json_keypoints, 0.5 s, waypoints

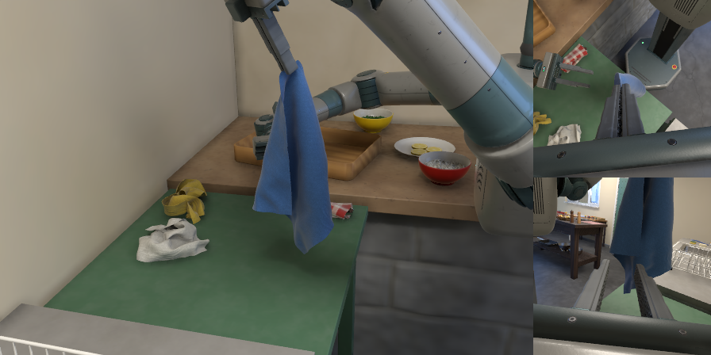R 521 -60 220, -49 87 -4, 87 49 0, 40. L 491 99 489, -32 -35 -88, -75 67 1, 2. Base. Camera 241 1066 694, 27 -88 -39, -96 -28 -4
{"right": {"points": [580.0, -164.2, 224.6, 495.1, -74.4, 220.1, 547.0, -45.1, 220.3]}, "left": {"points": [529.2, 140.2, 594.9, 482.3, 106.1, 489.3, 499.0, 91.3, 489.0]}, "base": [0.0, 0.0, 0.000]}

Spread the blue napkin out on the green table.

{"right": {"points": [552.8, -172.7, 225.6, 478.8, -73.7, 221.2, 533.7, -50.6, 221.3]}, "left": {"points": [511.5, 149.0, 601.0, 481.6, 100.6, 494.9, 500.2, 93.4, 494.8]}, "base": [0.1, -0.2, 0.000]}
